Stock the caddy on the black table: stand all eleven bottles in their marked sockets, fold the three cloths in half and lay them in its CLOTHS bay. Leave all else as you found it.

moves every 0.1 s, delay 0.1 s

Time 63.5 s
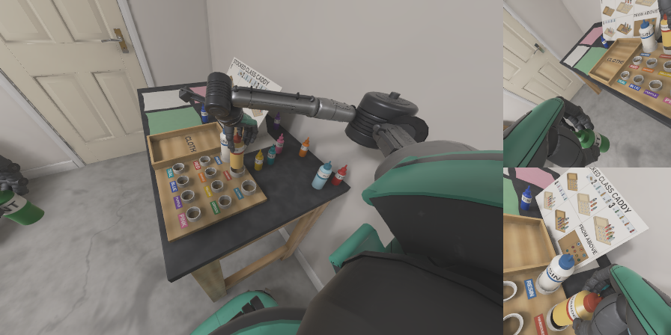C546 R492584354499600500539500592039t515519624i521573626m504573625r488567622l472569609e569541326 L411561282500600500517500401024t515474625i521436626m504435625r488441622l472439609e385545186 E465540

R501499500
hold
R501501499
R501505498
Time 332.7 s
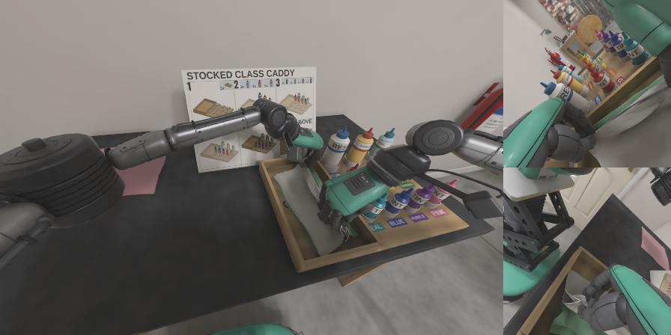C544 R551586294511599504403512477000t516539624i521554626m504553625r488548622l473550609e628534244 L544586340514598516404517478000t516458623i521445625m505445624r487450622l472448609e443543284 E491531

R505503501 L505504501
hold
R500500499
hold
hold
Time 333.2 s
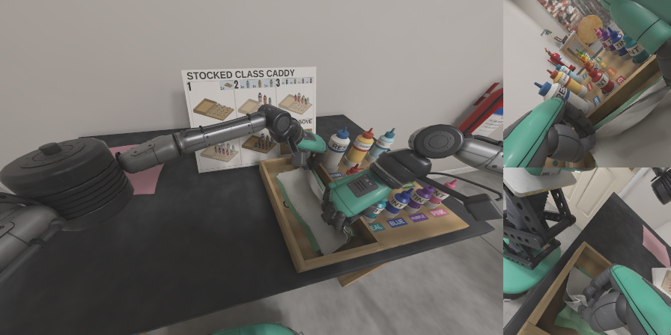C544 R553588294512599504403512477000t516539624i521554626m504553625r488548622l473550609e629534242 L546588340514598517404518478000t516458623i521445625m505445624r487450622l472448609e446544284 E491531

hold
R499499500t501513495i500491497m500497499r500501500l500501500 L500499500t501489496i499508497m500502499r500499500l500499500
R499498501499499499500t500504498i500499499m500503500r499507500l499506500 L501499500501501500500t500499499i500501499m499498500r500494500l499494500
R500498501t500494500i500507499m500509500r500511500l499512501 Lt500509501i500494500m499492501r500490500l500488500
R502499501t499491501i500510500m500510500r500514500l500514500 Lt500513501i500492500m500491501r501493499
R505499501501500499500t499490501i500510500m500508500 L501498500500500499500t499512502i500492501r500492500l500492500
